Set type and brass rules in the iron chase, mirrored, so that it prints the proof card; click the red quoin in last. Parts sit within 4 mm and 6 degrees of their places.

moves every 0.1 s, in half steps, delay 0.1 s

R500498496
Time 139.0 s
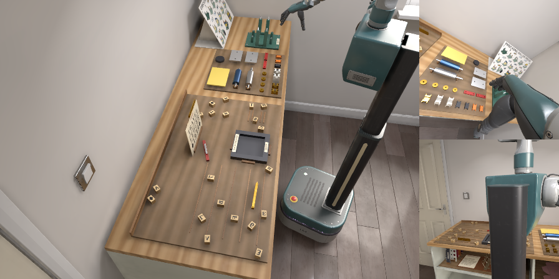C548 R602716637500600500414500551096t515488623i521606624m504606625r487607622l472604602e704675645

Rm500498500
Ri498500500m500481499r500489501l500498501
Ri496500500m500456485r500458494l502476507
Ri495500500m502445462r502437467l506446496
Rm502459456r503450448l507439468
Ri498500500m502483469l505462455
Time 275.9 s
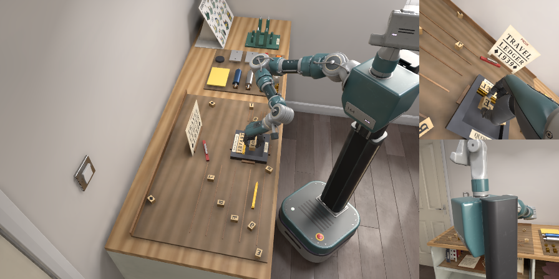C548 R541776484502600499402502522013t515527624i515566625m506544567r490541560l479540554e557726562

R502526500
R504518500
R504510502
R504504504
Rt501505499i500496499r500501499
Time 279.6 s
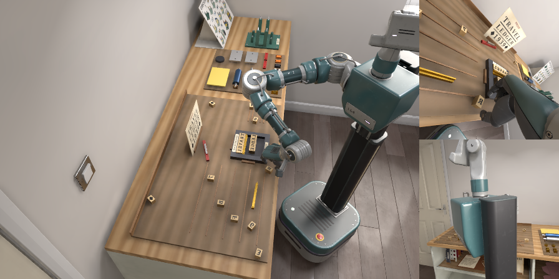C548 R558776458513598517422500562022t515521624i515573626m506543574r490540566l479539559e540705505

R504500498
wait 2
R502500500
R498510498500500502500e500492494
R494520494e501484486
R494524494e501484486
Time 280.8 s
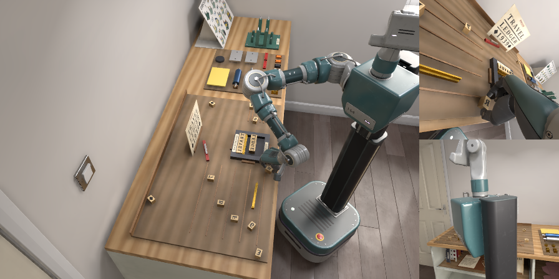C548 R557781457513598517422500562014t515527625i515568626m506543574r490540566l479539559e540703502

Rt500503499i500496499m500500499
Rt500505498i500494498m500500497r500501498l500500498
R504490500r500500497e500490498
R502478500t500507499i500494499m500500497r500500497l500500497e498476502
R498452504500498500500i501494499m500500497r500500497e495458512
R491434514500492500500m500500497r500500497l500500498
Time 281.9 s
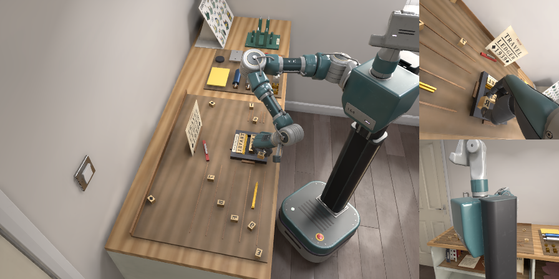C548 R545768472507598519406500535013t515527624i515566625m507544567r490541560l478540554e540689528

R476522531500478500500
R491518512500490502500
R500508502500496502500
R502500500
hold
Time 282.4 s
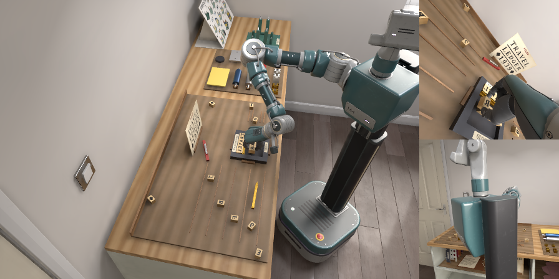C548 R540772478504598520402500521013t515527624i515566625m507545567r490541559l478541554e540689535

hold
hold
hold
R502504500498502502500
R502508502496504502500
R502514504
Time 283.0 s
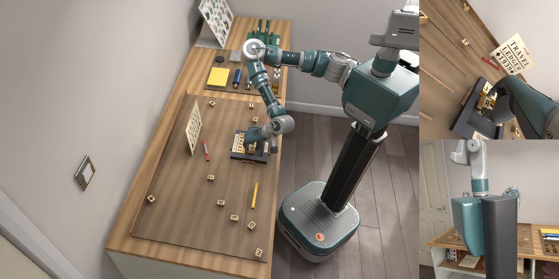C548 R539773478504598519402499522013t515527624i515566625m507545567r490541559l478541554e541690535

R502516502
R504512502
R504506502
R504506504
R504510502
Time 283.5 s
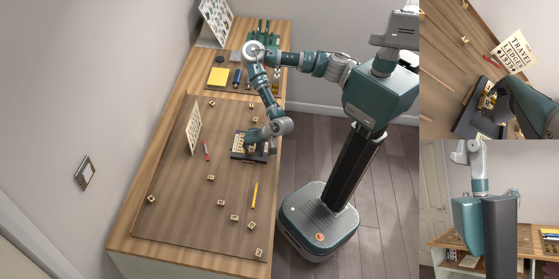C548 R539776479504598518403499523013t515527624i515566625m507545567r490541559l478541554e540692536

R504514500
R502516498
R502516498
R502512500
hold
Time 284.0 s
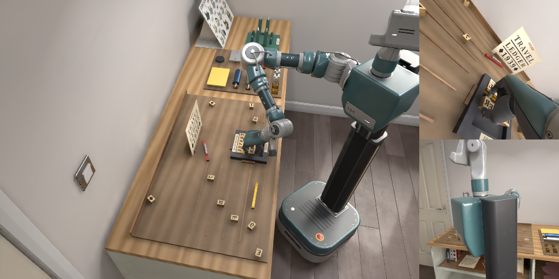C548 R539779479504598518403500523013t515527624i515566625m507545567r490541559l478541554e540694534

R502500500
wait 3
Rt500503499i500497499
Rt500501500i500499500
Rt500499500i500501500
Rt500498500i500502500
Rt500498500i500502500
Rt500497500i500503500
Rt500497500i500503500m500500502r500500502l500500501
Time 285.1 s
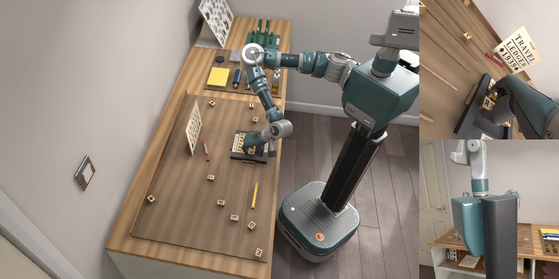C548 R539780479504598518403499523018t515524624i515570626m507545567r490541560l478541554e540694534

Rm500499505r500499504l500500502
Rm500499505r500499505l501498503
Rm500499505r500499503l501498503
R504494498m500500502r500500502l501499503
R504484498m500500502r500500502
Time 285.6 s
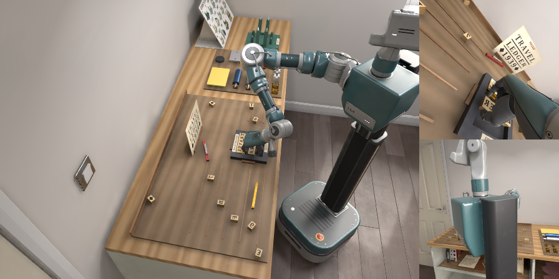C548 R539780479504598518403499523020t515522624i515572626m507543573r490540565l479539558e540694534

R503472486498502502500t500505500i500495500l500500502
R502460464496504502500e497478480
R503460430494506502500t500505500i500494500e492480448
R501470392490508504500t500501500i500498500e492492410
R502486368488510503500t500505499i500494499m500500499r500500498l501500499e495504388
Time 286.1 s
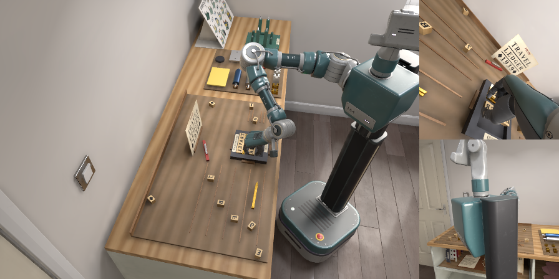C548 R539771466503599514404499527012t515527624i515566626m507543574r490540566l478539560e539690524

R503496358486512503500t500502500i500498500m499500500r501500500l501500500e502514382
R505504364486512503500t500503499i500496499r501500500e507520392
R504512374486510503500t500504499i500495499m500500498r500501498l500500498e515524399
R505520398488508503500t500500501i500501500m500500501r499500500l500500501
R503526430492506504500t500498501l500500501
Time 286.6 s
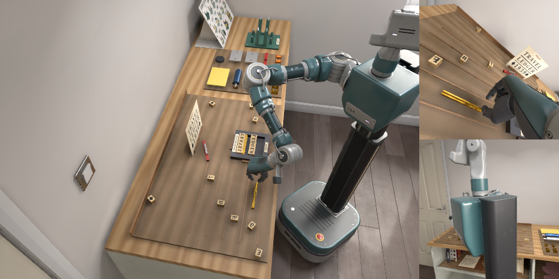C548 R540774430501600502407500536006t515531624i516562625m506543573r490540565l479539559e542695496

R502520460t500498501
R503512484498500502500
R502502496
hold
hold
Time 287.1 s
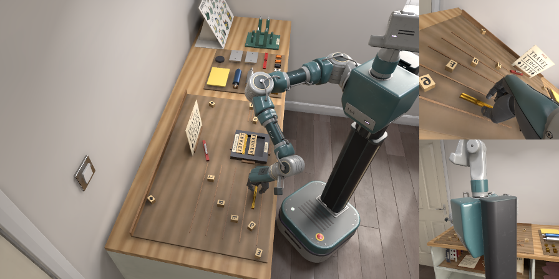C548 R539776427500600500407500537009t515530625i516564625m506543575r490540566l479539560e543698492

hold
R500510500498502502500
R496520500498504502500
R496528500
R500526498t500504500i500498500
R504516498t500506500i500496500
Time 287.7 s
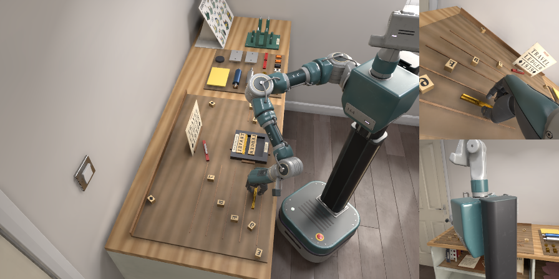C548 R538781427499600500408500539008t515531625i516563625m506543575r490540566l479539560e543701491

Rt500506500
Rt500506500i500496500
Rt500505500i500496500
R502498500t500505499i500496500
Rt500502499i501495500
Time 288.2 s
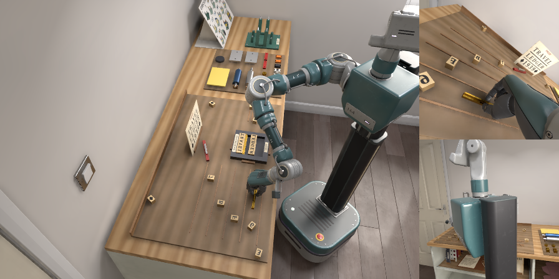C548 R539782427499600499408500538000t515539625i516557625m506543575r490540566l479539560e543702491

Rt500500499i501495500
Rt500499500i501495500
Rt500503499i500498499m500500499
Rt500506498i500498498m500500497r500500498l500500498
Rt500507498i500497498r500500497
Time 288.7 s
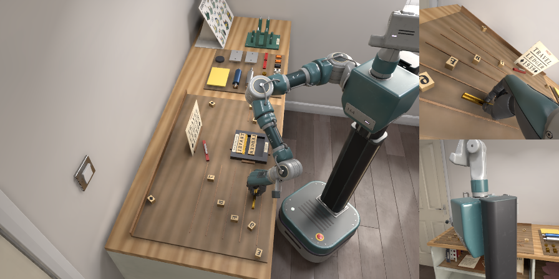C548 R539782427499600499408500538000t515539624i516554625m506543573r490540565l479539559e543702491

Rt501506499m500500497l501500497
R502488500m500500497r500501497
R502476500500498500500l500501498e498484504
R504454504498492498500m500500498e493466518
R505440512498482494500
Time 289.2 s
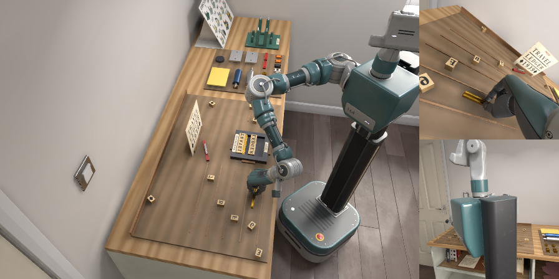C548 R538779427500600499407500537000t515540624i516555625m506543570r490541562l479540556e543698493

R507444530497458488500
R508464548497432482500
R509480559499418478500e486472627
R511486559501414480500e496476622
R513488555503414482500e505482612
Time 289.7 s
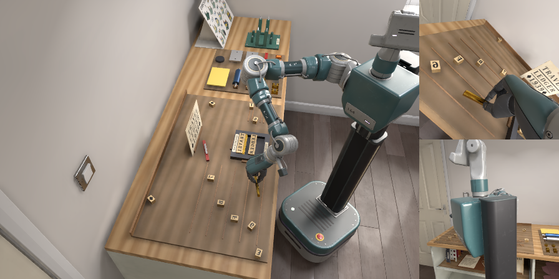C548 R540769438513599501402514488000t515540624i516555625m506543569r490541561l478540556e539690519

R513490553505412486500e511488603
R515494555507412488500e515494595
R515494557506412492500e518496587
R515494557504412496500e520496581
R517496557502412498500e522498575
